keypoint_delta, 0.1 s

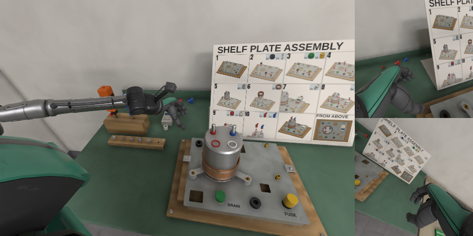R 483 159 29, 0 100 0, 25 0 97, 31, tips 15 24 124, 24 70 126, 6 70 125, -10 40 66, -22 39 59. L -6 379 448, 52 85 -5, -12 2 -99, 72, tips 15 -4 124, 21 -90 125, 4 -91 125, -12 -91 121, -27 -93 108. Base. Head 34 33. Camera 491, -5 64 77, 100 8 0

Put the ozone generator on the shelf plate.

R500500500t500500500i500501500m500500500r500500500l500500500 L498500504503508522474508515t500500500i500500500m500500500r500500500l500500500 B500500500
